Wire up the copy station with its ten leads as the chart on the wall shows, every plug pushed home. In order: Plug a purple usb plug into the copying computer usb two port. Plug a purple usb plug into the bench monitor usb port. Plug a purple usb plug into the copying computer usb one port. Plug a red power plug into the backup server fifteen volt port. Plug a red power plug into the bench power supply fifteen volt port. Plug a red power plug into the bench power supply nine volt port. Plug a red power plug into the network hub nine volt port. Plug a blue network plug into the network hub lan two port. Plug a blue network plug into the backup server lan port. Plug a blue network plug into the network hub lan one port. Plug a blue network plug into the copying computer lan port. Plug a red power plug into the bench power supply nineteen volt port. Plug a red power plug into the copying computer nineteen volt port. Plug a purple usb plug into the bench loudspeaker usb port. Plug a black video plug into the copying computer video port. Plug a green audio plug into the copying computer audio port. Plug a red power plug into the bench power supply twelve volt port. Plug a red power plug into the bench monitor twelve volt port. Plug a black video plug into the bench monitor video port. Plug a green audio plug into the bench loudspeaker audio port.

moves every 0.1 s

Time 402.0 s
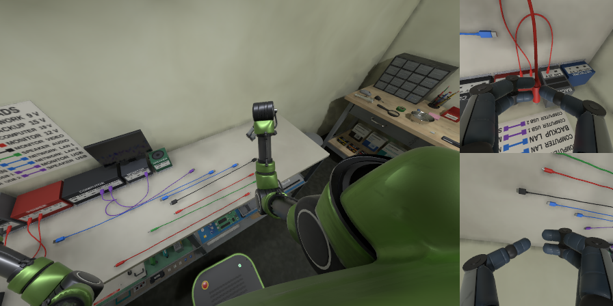C551 R533640394478596520431500427016t500483630i512516631m488516631e542647309 L284656279459588526413472459006t500512628i512489630m488489631e396643240 E476550

L513499541500506500500 B500500522
L513498539500505500500 B500500520
L512498535500505500500 B500500517
L511498531500504500500 B500500515
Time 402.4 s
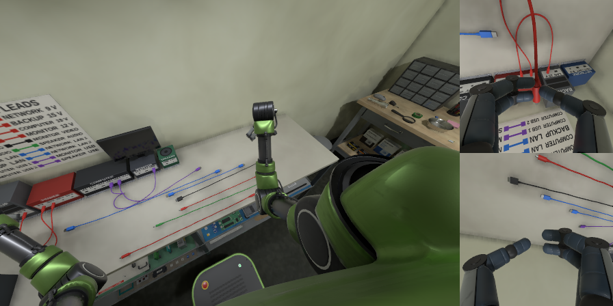C551 R533640394478596520431500427016t500483630i512516631m488516631e541647309 L287656292461588528411471464006t500512628i512489630m488489631e397642244 E476550

L510499526500504500500 B500500513
L509499521 B500500511
L507499515501502500500 B500500508
L505499509
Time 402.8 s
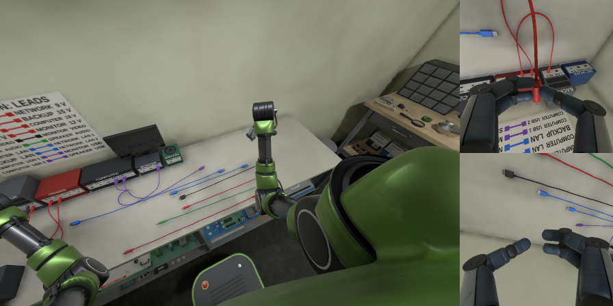C551 R533640394478596520431500427016t500483630i512516631m488516631e541647309 L290656298462588529410472467006t500512628i512489630m488489631e397641246 E476550

L503498505500501500500
L503498503
L503498502 B500501500
L503499502
